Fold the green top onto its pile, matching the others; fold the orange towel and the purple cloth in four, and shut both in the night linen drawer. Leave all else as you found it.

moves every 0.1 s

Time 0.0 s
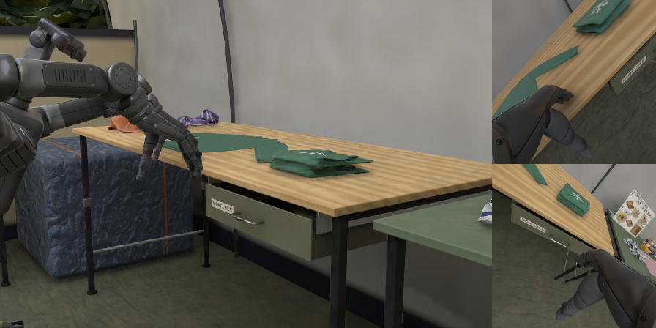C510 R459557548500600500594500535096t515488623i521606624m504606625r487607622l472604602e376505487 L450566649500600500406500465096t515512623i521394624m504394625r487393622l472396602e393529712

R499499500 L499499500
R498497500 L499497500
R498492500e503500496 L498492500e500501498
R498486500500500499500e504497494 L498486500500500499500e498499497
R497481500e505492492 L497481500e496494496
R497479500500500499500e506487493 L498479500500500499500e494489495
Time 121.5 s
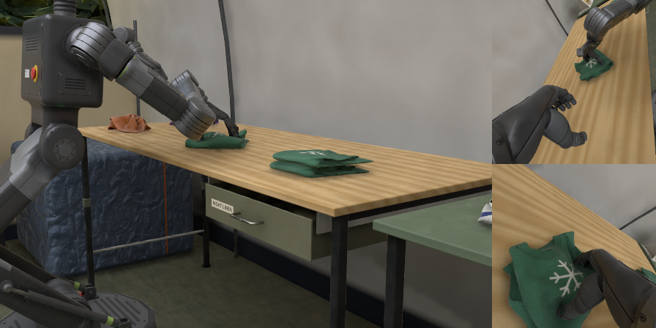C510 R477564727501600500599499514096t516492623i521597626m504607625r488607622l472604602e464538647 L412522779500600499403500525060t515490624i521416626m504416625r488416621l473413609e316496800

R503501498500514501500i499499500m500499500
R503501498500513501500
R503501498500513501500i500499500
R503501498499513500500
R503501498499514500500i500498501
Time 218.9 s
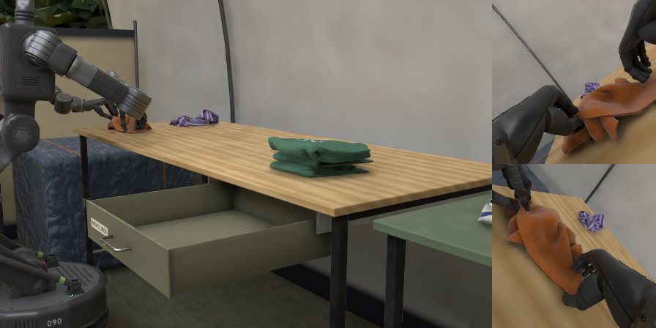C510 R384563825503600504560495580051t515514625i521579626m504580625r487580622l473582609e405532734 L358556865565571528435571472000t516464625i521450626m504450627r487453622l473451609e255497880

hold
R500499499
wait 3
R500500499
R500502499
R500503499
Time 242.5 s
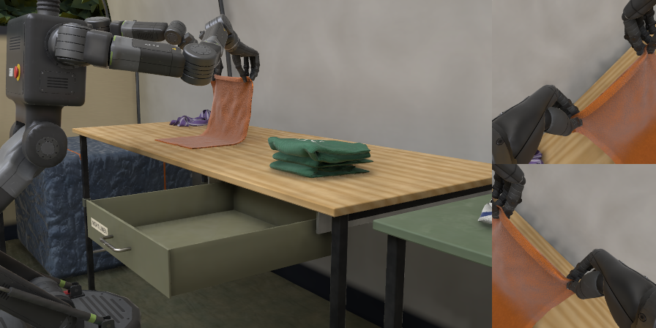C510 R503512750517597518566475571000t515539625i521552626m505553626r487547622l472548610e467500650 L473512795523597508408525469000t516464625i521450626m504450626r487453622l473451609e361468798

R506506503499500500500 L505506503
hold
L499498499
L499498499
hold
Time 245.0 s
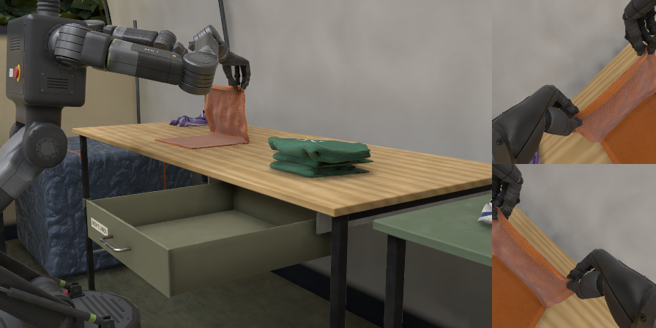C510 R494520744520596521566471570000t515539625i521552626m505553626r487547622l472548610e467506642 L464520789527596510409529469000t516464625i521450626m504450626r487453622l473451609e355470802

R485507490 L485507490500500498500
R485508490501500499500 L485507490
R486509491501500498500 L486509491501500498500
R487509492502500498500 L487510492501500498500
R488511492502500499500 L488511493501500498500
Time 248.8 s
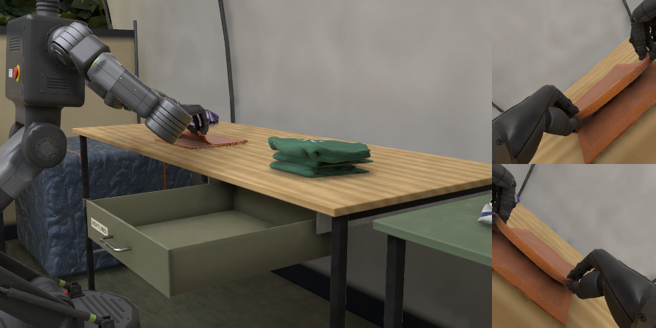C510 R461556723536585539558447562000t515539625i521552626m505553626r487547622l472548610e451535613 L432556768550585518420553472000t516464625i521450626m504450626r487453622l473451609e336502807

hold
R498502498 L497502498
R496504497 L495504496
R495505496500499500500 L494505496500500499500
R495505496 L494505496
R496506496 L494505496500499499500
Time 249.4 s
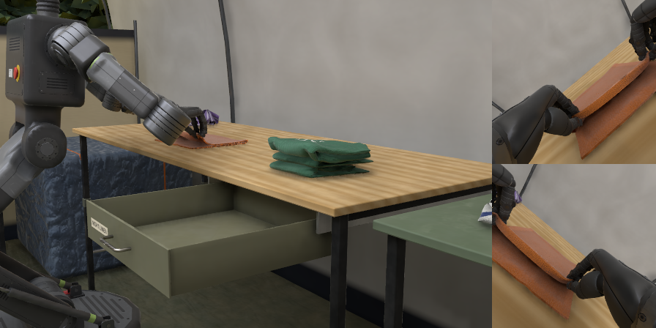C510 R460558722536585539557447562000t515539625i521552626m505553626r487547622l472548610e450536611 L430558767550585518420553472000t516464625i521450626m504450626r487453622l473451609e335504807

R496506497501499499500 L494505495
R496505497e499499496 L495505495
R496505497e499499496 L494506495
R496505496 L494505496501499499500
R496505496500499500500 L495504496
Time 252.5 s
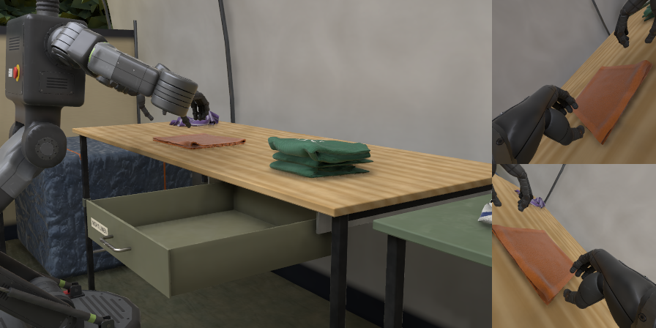C510 R458544711520593530545463582035t515522624i521572625m504572626r487572621l472574609e457515600 L420544768535593507407536490036t515479624i521428625m504428625r488428621l472425609e319486808

R513470491489489506500 L500470514498512512500e490463497
R513470491489489507500e506479498 L500470514498512512500e494462495
R512471491490489507500e507470500 L501470514499512512500e498467495
R510473492491490506500 L501472513499511511500e501479496
R507480495494494503500 L500481507499507507500e502491498
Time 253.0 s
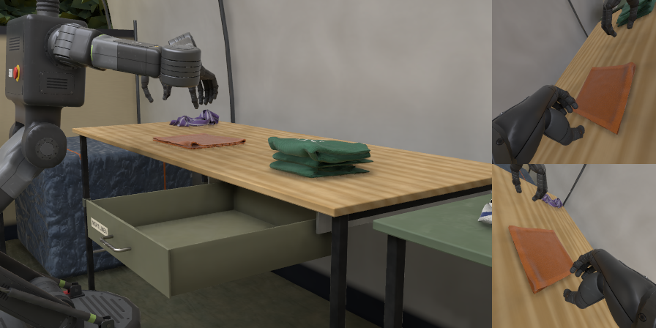C510 R464529707506599516531483594035t515522624i521572625m504572626r487572621l472574609e461499599 L420529775516599499402516509036t515479624i521428625m504428625r488428621l472425609e316470806

L499492501
R499499499 L498499499500501501500
hold
hold
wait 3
R499500499
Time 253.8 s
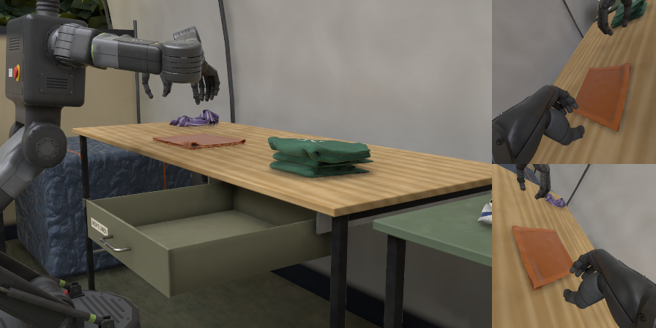C510 R465527706505599513529486595035t515522624i521572625m504572626r487572621l472574609e462498600 L420527775514599498402514512036t515479624i521428625m504428625r488428621l472425609e316470806

hold
hold
hold
R491502511499495500500t500494500i500505500m500505500r500506500l500506500 L507503503500504500500t500506500i500494500m500494500r500494500l500494500
R483506523497491500500t500492500i500507500m500507500r500508500l500507500 L514508506500509500500t500507500i500493500m500493500r500492500
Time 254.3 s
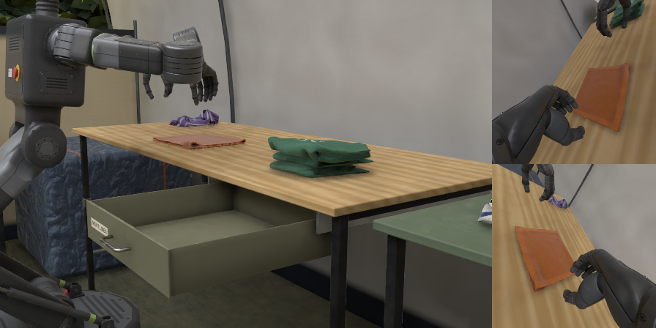C510 R462528709504599512525487596041t515519624i521575625m504575626r487576621l472578609e462498601 L421528776513599498402514516042t515482624i521425625m504425626r488424621l472422609e317470806

R480509530497489500500r500506500l500506500 L518511508500511500500m500494500l500494500
R481509530497489500500i500503500 L517510508500511500500
R480508529497489500500 L517509508500511500500l500499500
R479507528497489500500 L517509507501510500500
R479507528497489500500 L517510507501510500500
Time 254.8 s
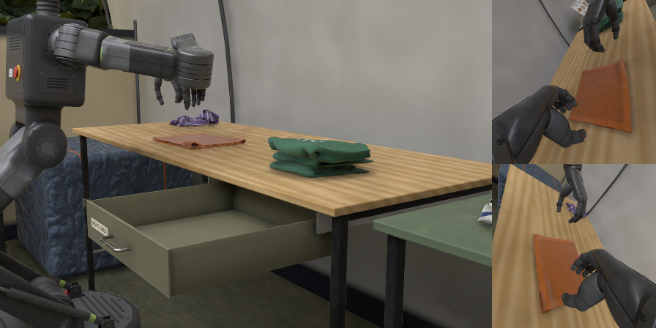C510 R452533724502600507506493600050t515514624i521579625m504579626r487580621l472582609e467502620 L431534780512599496407513534050t515486624i521421625m504421626r488420621l472418609e327472807

R480508529497490500500 L517510508501511500500
R480508529497490500500e503501537 L517510508500511500500
R480508529497489500500e501500537 L517509507500511500500e523511499
R480508528497489500500 L517509507501511500500
R480508528498489500500 L517509507501511500500
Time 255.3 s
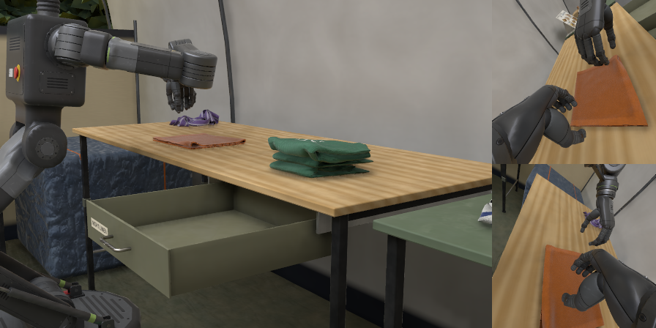C510 R442538739501600501486499599050t515514624i521579625m504579626r487580621l472582609e468503639 L440539785510599494415512552050t515486624i521421625m504421626r488420621l472418609e339479807

R480508528498489499500 L517510507501511501500
R480508528497489500500 L517510507501510500500
R480508528497489500500 L517509507501510500500
R480508528497489500500 L517510507500511500500
R480507528498490500500 L518509507500511500500
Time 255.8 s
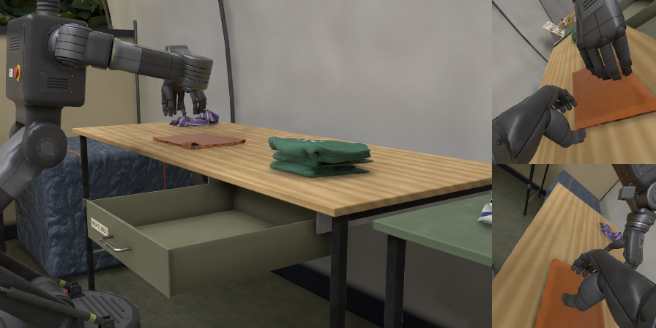C510 R431543754502600495467505594050t515514624i521579625m504579626r487580621l472582609e464505659 L449545789508599492427511567050t515486624i521421625m504421626r488420621l472418609e352486805

R481508526498490500500 L517510506501510500500
R486510518498493499500 L512510503501507500500
R493512509499496499500 L505510500500504500500
R495512505500498500500 L503510498500502500500
R495513504500498500500e496504507 L503510498501502500500e509504495
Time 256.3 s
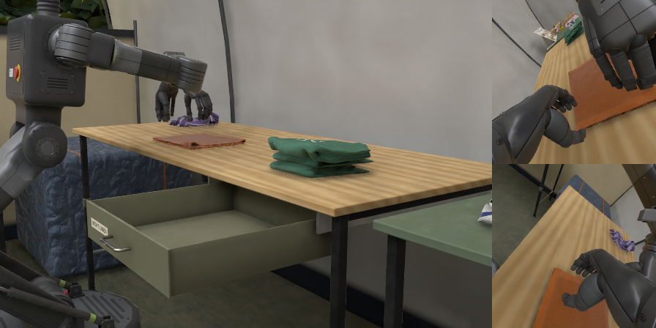C510 R426549762503600493458508590050t515514624i521579625m504579626r487580621l472582609e459507670 L453551791507599491434511574050t515486624i521421625m504421626r488420621l472418609e362492801

R496513505500498499500 L503511498501502500500
R496513505500497499500 L503511499500503500500
R496513505499497500500 L502511498500503500500
R496512505 L503510498
R495512505500498500500 L503510498500502500500
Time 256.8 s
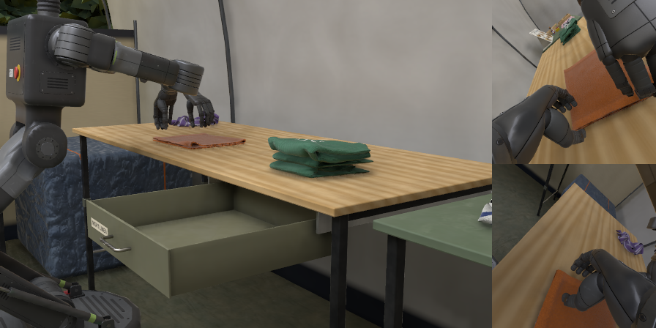C510 R424556765504600492454509588050t515514624i521579625m504579626r487580621l472582609e456509673 L455557791507599491437511577050t515486624i521421625m504421626r488420621l472418609e366495798

R495513504500497499500 L503510499500502500500
R495513505 L503511498500503500500
R496512505500498500500 L502510498
R498507502 L501505499501501500500
R498502499500499500500 L500501499
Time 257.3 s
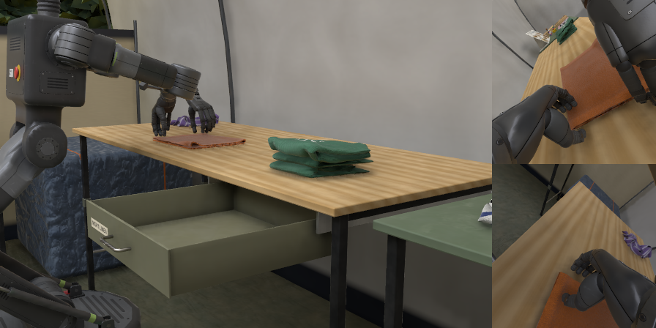C510 R422562767504600491451510587050t515514624i521579625m504579626r487580621l472582609e453512676 L456562791506599491440511579050t515486624i521421625m504421626r488420621l472418609e369499796

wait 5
R501498499
hold
hold
hold
L500499499
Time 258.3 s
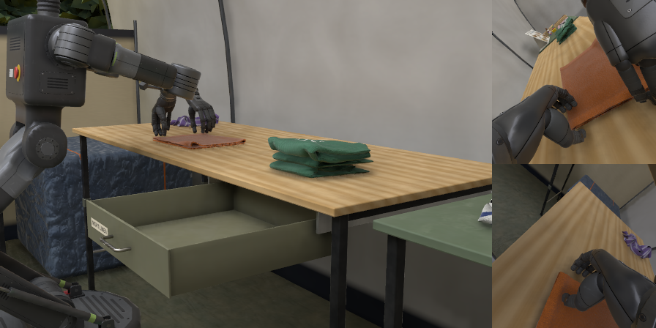C510 R422562767505600491451510587050t515514624i521579625m504579626r487580621l472582609e453512676 L456562791506599492440510579050t515486624i521421625m504421626r488420621l472418609e369499796

R500501498 L500501498
R500503498 L500503498
R500503498 L499503498
R500503499 L500502498
R500503499 L500502498
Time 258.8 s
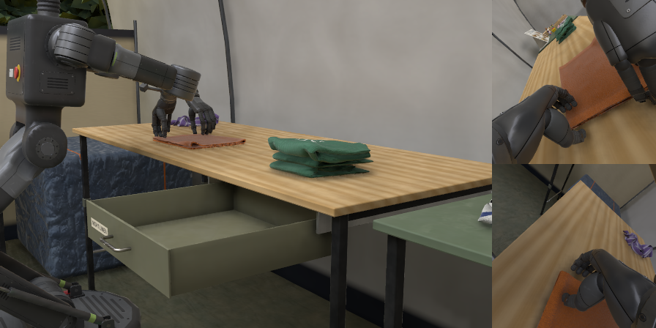C510 R423564767505600491451510587050t515514624i521579625m504579626r487580621l472582609e453513676 L457564790506599492440510579050t515486624i521421625m504421626r488420621l472418609e370500795

R499503498 L500502498
R499502498 L500503498
R500503498 L500503498
R500503499 L499503499
R500504499 L499504499
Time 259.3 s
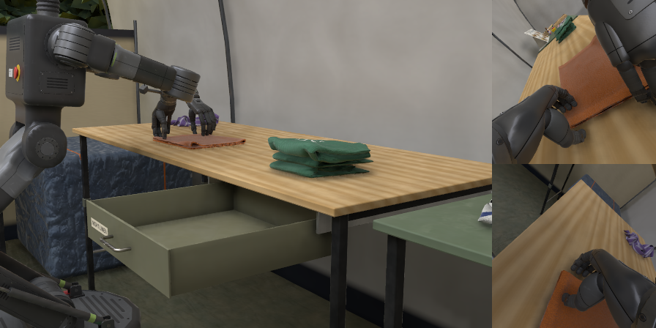C510 R422565767505600492451510587050t515514624i521579625m504579625r487580621l472582609e452514676 L457565790507599492439510579050t515486624i521421625m504421625r488420621l472418609e370501795

R500504498 Li500499500
Rm500501500
Lt500500501
Ri500501500m500502500
Rt500501500i500502500
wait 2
Rt500505500i500496500m500496500r500495500l500495500 L499504498t500495500i500505500m500505500r500505500l500506500
R501503497 L500503498
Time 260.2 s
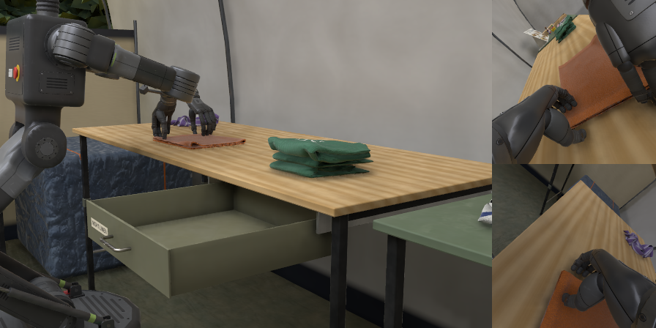C510 R422565767504600492451509587049t515515624i521579625m504579625r487579621l472580609e452515676 L457565790506600492439510579049t515486625i521422625m504422625r488421621l472420609e371501794

Rt500505500m500496500r500495500l500495500 L500503497i500505500m500505500r500505500l500506500
R502504496t500505500i500495500m500496500r500495500l500495500 Li500505500m500505500r500505500l500505500
R502504495m500496500r500495500l500495500 L500503496t500494500i500505500m500505500r500505500l500506500
R502503495t500505500m500496500r500495500l500495500 L501503497i500505500m500505500r500505500l500505500
Rt500505500i500496500m500496500r500495500l500495500 L501503497t500494500i500505500m500506500r500504500l500505500
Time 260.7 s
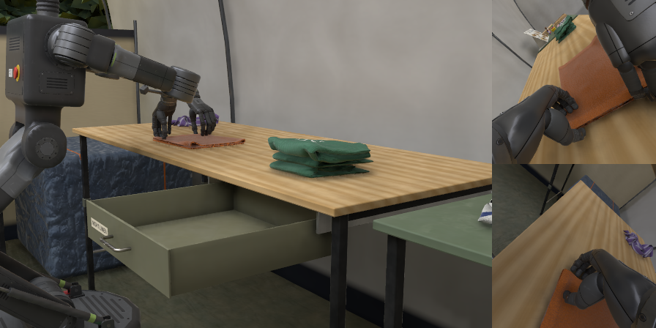C510 R423565766504600492451509587039t515520624i521576625m504572625r487570621l472572609e453515675 L457565790506599492440510579039t515483625i521429625m504429626r488430621l473430609e371501794

R502503496t500505500i500496500m500496500r500495500l500495500 L500503497t500493500i500505500m500506500r500504500l500505500
R502504496t500505499i500496500m500496500r500495500l500495500 L500504497t500493500i500505500m500506500r500504500l500505500
R502504495t500506499i500496500m500496500r500495500l501495500 L500504497t500492500i500506500m500506500r500504500l500505500
Rt500505500i500496500m500496500r500495500l501495500 L500503497t500491499i500506500m500506500r500504500l500505500
R502503496i500496500m500496500r500495500l500495500 L500504497t500491499i500506499m500506499r500504500l500505500
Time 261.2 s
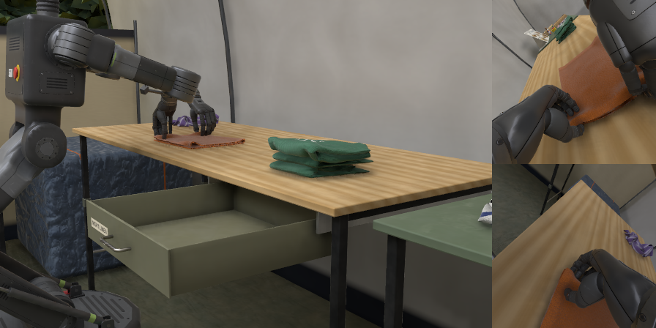C510 R423565766504600492451509587031t515524624i521573625m504566625r487563621l472564609e453515674 L458565789507599492440510579025t515476625i521436626m504436626r488436621l472437609e372501794

R502503496t500505500i500496500m500495500r500495500l500495500 Lt500493499i500506499m500506499r500504500l500505500
R502503496t500506500i500496500m500495500r500495500l500495500 L499503499500500500500t500495500i500506500m500506500r500504500l500505500
R501504496t500505500i500496500m500495500r500495500l500495500 L499504499t500495500r500504500l500505500
R501503496t500506500i500495500m500495500r500495500l500495500 L499504499t500495500i500506500m500506500r500504500l500505500
Rt500506500i500495500m500495500r500495500l500495500 Lt500493499i500507499m500501499r500504500l500505500
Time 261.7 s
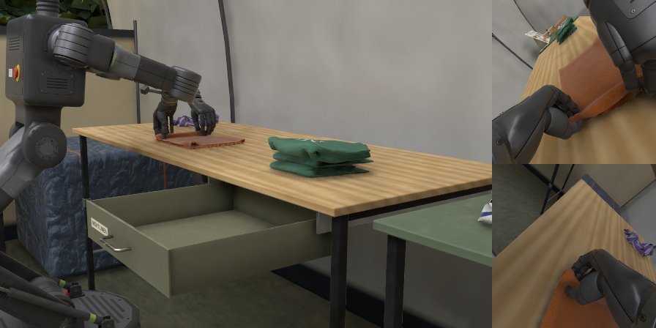C510 R424565764505600491451510587019t515529625i521567625m504559626r487555622l472556609e454515673 L459565787507599491440512579010t515468625i521443626m504443626r488443621l472446609e372502794

Rt500506500i500495500m500494500r500494500l500495500 Lt500492499i500507499r500504500l500505500
Rt500502500i500495500m500494500r500494500l500495500 L498505500t501481494i499511496m501506498r500508500l500503500
Ri500495500m500494499 Lt503466485i498519492m501511496
Ri500495500m500493499 Lt506455474i498526486m501515493r500505500
Rt500502499i500494500m500493499 L499504501
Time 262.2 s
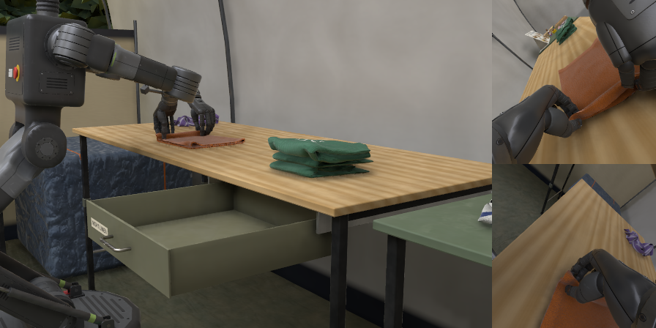C510 R424565764505600491451510587011t515531625i521560626m504552626r487549622l472549609e454514674 L459565787507599491440512579004t516464624i520445626m504445625r488451622l472450609e372502794

Ri500494500 L499504501
Ri500494500 Lt505459476r500501500
Ri500493500m500498499 Lt505459476i499527487m500514493l500501500
Ri500492499
Rt501506499i500496498m500497498
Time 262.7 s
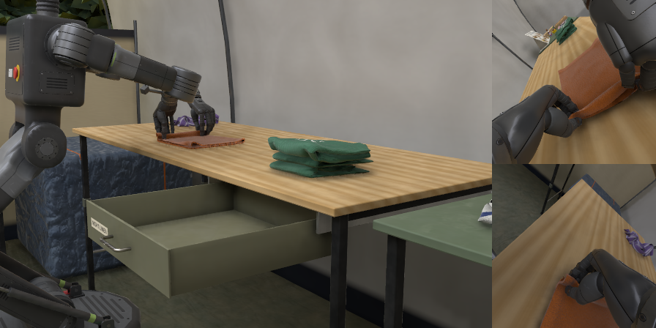C510 R424565764505600491451510587007t514529625i521552626m503550626r487548622l472549609e454514674 L459565787507599491440512579002t516462624i520444626m502447625r487452622l472451609e372502794

Rt502522493i499489495m501492496 Lt505459476m503513494
Rt505537485i498482492m502488494 Li498528486
Rt507546475i497477488m502485492 Lm503513494
R500502499
Rt507545475i498478488
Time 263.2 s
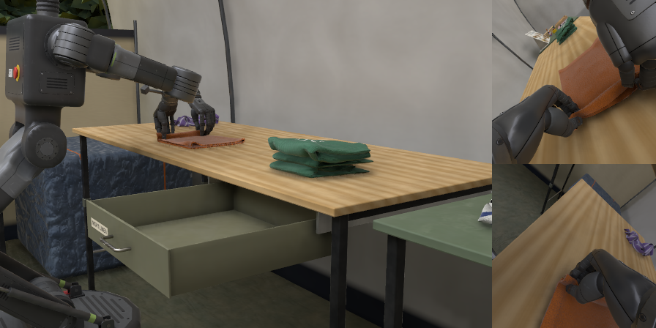C510 R424565764505600491451510587001t515533624i521549625m504549626r487548622l472549609e454514673 L459565787507599491440512579001t518462624i522444626m504447625r487453622l472451609e372502794

Ri497477488
R499502498
Rt506545475
Ri497477487
hold
Ri497476487
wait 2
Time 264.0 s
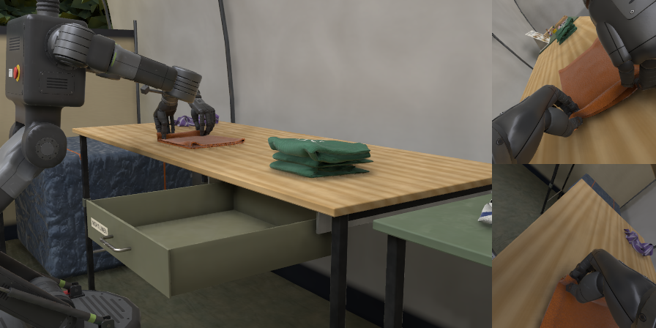C510 R424565764505600491451510587000t515534624i521548625m504550627r487548622l472549609e454514673 L459565787507599491440512579001t518462624i522444626m504447625r487453622l472451609e372502794

R500496497 L499500498501500502500
R501491495 L500495496502500502500
R502488494501501500500 L502491494502500502500
R502486494 L502488493502500502500t503459476m501514493
R502486493 L502487493
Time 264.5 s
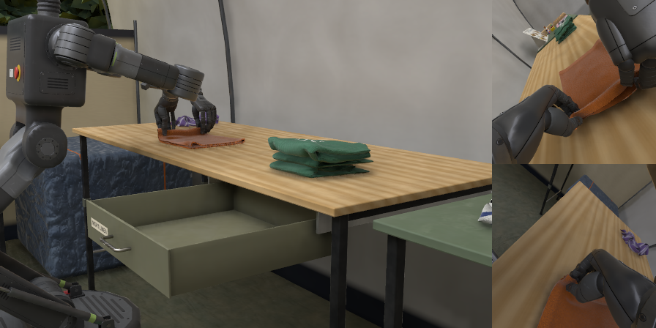C510 R425561763505600492452509587000t515535624i521549625m504550627r487548622l472549609e456513671 L460561786504600493439508579000t518461624i522444626m505447626r487453622l472451609e372499794

R502487493501500501500 L502487493
R503488494 L503487493501500500500
R504488494 L504487494501500501500
R503488494501500501500 L503488494501500501500
R502488493 L503489493501500501500
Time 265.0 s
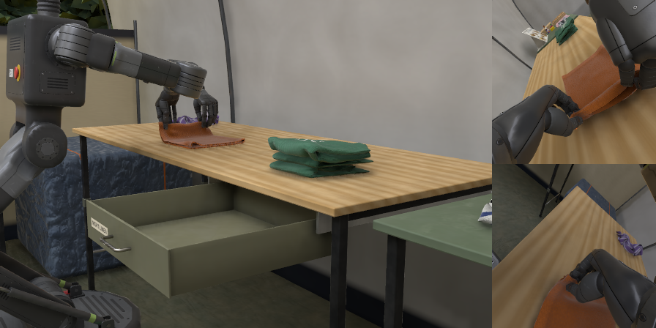C510 R427555760503600494451507587000t515535624i521549625m504550627r487548622l472549609e458511668 L461556783503600495439506579000t519461624i523444626m505447626r487453622l472451609e373496794

R503489493 L503488493
R503488493501500500500 L503488493501500500500
R503488494 L503488494501500500500
R502489494 L503489494501500501500e506491496
R501493496
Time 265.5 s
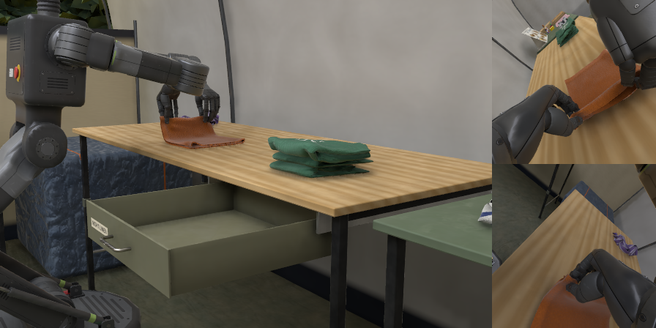C510 R428549757503600495451506587000t515535624i521549625m504550627r487548622l472549609e460509665 L463550780502600496439505579000t519461624i523444626m505447626r487453622l472451609e374492793

L500497498
hold
R499499499
L500498499
hold
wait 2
